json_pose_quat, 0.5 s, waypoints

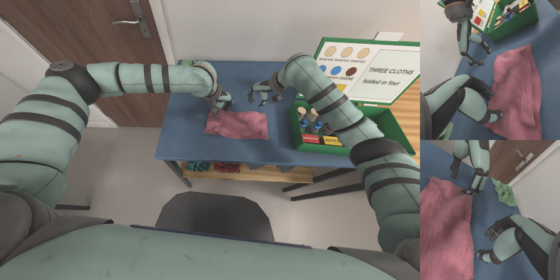R 557 -136 895, -7 -7 -100, 67 74 -10, 30, tips 12 18 104, 18 61 106, 3 61 105. L 498 2 894, -7 7 -100, -68 73 10, 31, tips 13 -18 104, 18 -61 105, 4 -61 105. Base. Head 6 54. Camera 134 7 1340, 46 6 -88, 10 -99 -1
{"right": {"position": [0.557, -0.136, 0.895], "rotation": [0.019, -0.358, -0.932, 0.044], "gripper": 0.030, "thumb": [0.012, 0.018, 0.104], "index": [0.018, 0.061, 0.106], "middle": [0.003, 0.061, 0.105]}, "left": {"position": [0.498, 0.002, 0.894], "rotation": [0.019, 0.367, -0.929, -0.046], "gripper": 0.031, "thumb": [0.013, -0.018, 0.104], "index": [0.018, -0.061, 0.105], "middle": [0.004, -0.061, 0.105]}, "base": [0.000, 0.000, 0.000], "head": [0.101, 0.949]}

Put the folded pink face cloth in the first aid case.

{"right": {"position": [0.547, -0.095, 0.889], "rotation": [0.006, -0.118, -0.993, 0.015], "gripper": 0.036, "thumb": [0.012, 0.014, 0.104], "index": [0.018, 0.064, 0.106], "middle": [0.003, 0.064, 0.105]}, "left": {"position": [0.456, -0.042, 0.888], "rotation": [0.005, 0.126, -0.992, -0.017], "gripper": 0.036, "thumb": [0.012, -0.014, 0.104], "index": [0.018, -0.064, 0.105], "middle": [0.004, -0.065, 0.105]}}
